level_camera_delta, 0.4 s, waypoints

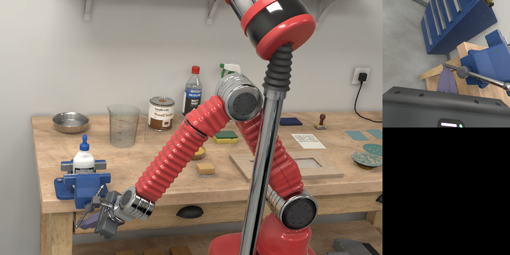R -223 1014 1533, -60 64 49, 13 -53 84, 0. Camera 999, 4 39 92, 99 -11 0

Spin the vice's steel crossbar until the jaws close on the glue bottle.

R460420490500500500500
